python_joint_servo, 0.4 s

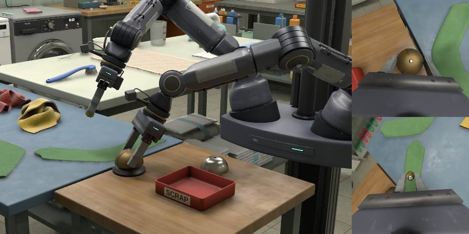R joints 52 34 55 93 -72 51 -103, 568 -397 131, 46 -18 -87, -72 -65 -24, 23. L joints -27 76 25 53 123 -42 27, 610 -234 40, 42 -33 -85, -62 -79 0, 74. Torso joints 449. Camera 1676 624 581, -79 -53 -30, -56 83 2
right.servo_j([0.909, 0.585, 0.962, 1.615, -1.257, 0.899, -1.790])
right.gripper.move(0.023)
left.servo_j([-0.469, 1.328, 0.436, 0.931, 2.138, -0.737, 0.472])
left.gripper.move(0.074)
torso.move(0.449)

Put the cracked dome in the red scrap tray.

right.gripper.move(0.012)
left.servo_j([-0.478, 1.239, 0.451, 0.943, 2.157, -0.824, 0.508])
left.gripper.move(0.061)
